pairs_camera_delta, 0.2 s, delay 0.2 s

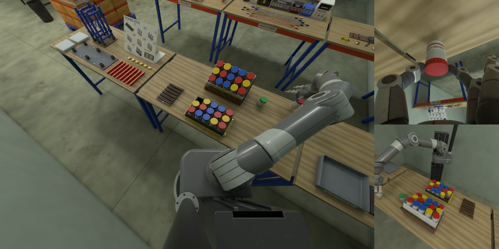R 840 -177 919, 36 23 90, -40 -84 38, 47, tips 0 -37 175, 30 108 170, 0 34 178, -30 108 170. Base. Camera 859, 0 -45 -89

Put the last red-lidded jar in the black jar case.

position x=-64 y=-11 z=-62 rotation rx=+0.1 ry=+0.0 rz=+0.8 grip=-15 thumb thumb_x=+0 thumb_y=+19 thumb_z=-5 index index_x=+0 index_y=-4 index_z=+1 middle middle_x=+0 middle_y=-29 middle_z=-9 ring ring_x=+0 ring_y=-5 ring_z=+3 | base forward=+0 left=+0 turn_left=+0.0
